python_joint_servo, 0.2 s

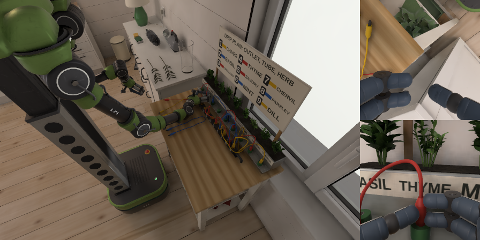R joints -21 14 54 118 -34 -40, 690 38 815, 98 17 0, 17 -98 11, 4, tips 0 -10 126, 12 12 130, -12 11 130. L joints -7 -40 142 -18 -103 -44, 270 210 840, 45 -21 -87, -52 73 -44, 17, tips 0 18 130, 12 -17 130, -12 -17 130. Torso joints 600. Base. Camera 244 -739 1608, 18 62 -77, 92 -38 -9
right.servo_j([-0.358, 0.244, 0.937, 2.066, -0.587, -0.702])
right.gripper.move(0.004)
right.move_thumb(0.000, -0.010, 0.126)
right.move_index(0.012, 0.012, 0.130)
right.move_middle(-0.012, 0.011, 0.130)
left.servo_j([-0.115, -0.704, 2.483, -0.318, -1.797, -0.772])
left.gripper.move(0.017)
left.move_thumb(0.000, 0.018, 0.130)
left.move_index(0.012, -0.017, 0.130)
left.move_middle(-0.012, -0.017, 0.130)
torso.move(0.600)
base.move(0.000, 0.000, 0.000)

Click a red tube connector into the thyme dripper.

right.servo_j([-0.358, 0.250, 0.912, 2.086, -0.593, -0.723])
right.gripper.move(0.000)
right.move_thumb(0.000, 0.003, 0.117)
right.move_index(0.012, -0.001, 0.123)
right.move_middle(-0.012, -0.001, 0.123)
left.servo_j([-0.113, -0.701, 2.484, -0.318, -1.801, -0.775])
left.gripper.move(0.018)
left.move_thumb(0.000, 0.018, 0.129)
